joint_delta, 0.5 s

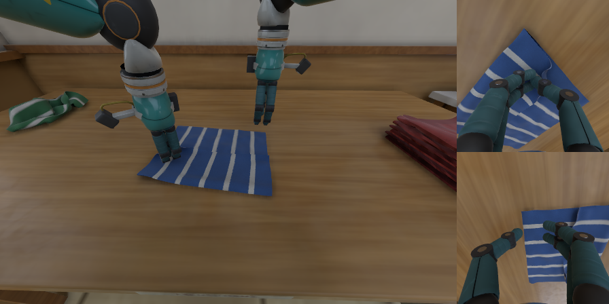R joints 84 28 -74 57 -96 83 53, 566 -87 870, 0 0 -100, -99 14 0, 33, tips 0 -25 145, 12 24 146, -12 24 147. L joints 81 46 -86 98 -105 73 105, 460 137 827, 9 6 -99, 83 55 11, 0, tips 0 5 144, 12 -3 147, -12 -5 146. Torso joints 488. Base. Head 0 40. Camera 193 0 1055, 77 0 -64, 0 -100 0

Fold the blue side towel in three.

Rt500500500i500499500m500500500 L494496497498488494510500t500482489i500517491m500515492 B500500500
